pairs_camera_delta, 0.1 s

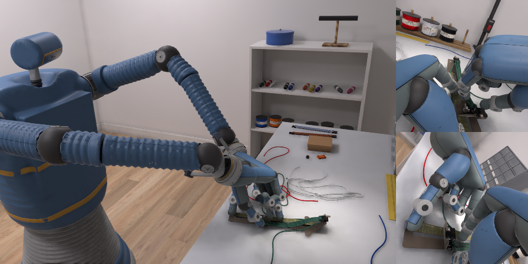R 211 266 1115, 37 91 19, 70 -41 59, 13, tips 26 48 197, 29 103 201, 11 70 120, -19 65 106. L 194 261 1172, -15 89 -44, -97 -4 24, 90, tips 28 3 199, 27 -153 202, 11 -72 102, -19 -69 91. Camera 729, -4 -92 -39

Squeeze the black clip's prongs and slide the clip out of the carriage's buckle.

R: position x=-2 y=+6 z=+5 rotation rx=+0.5 ry=+0.8 rz=+1.1 grip=+1 thumb thumb_x=+0 thumb_y=+0 thumb_z=+1 index index_x=+0 index_y=+0 index_z=+0 middle middle_x=+0 middle_y=+0 middle_z=+0 ring ring_x=+0 ring_y=+0 ring_z=+0 | L: position x=+0 y=+1 z=+0 rotation rx=+0.0 ry=+0.1 rz=-0.1 grip=-1 thumb thumb_x=-1 thumb_y=+0 thumb_z=+0 index index_x=+0 index_y=+0 index_z=+0 middle middle_x=+0 middle_y=+0 middle_z=+0 ring ring_x=+0 ring_y=+0 ring_z=+0
